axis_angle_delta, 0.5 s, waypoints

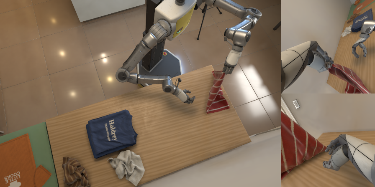R 504 -311 951, 28 70 -65, 93 -37 1, 34, tips 15 26 134, 25 76 135, 6 76 135, -11 76 131. L 579 -156 1243, 24 -16 -96, -21 95 -21, 0, tips 18 -45 133, 27 -51 135, 6 -55 136, -11 -52 132. Base. Camera 555 -959 2459, -22 25 -94, 74 67 0

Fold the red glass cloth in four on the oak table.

right position: -1.4 -0.4 0.0; rotation: 0.51 -0.13 -0.85 5.5; gripper: 3.4; thumb: 0.0 0.0 0.0
left position: 0.4 -2.6 3.8; rotation: 0.07 -0.88 -0.47 4.0; thumb: 0.1 -1.6 -0.7; index: -0.5 1.1 -0.5; middle: 0.0 0.7 -0.4; ring: 0.0 -0.1 0.0
base: 0.0 0.0 0.0
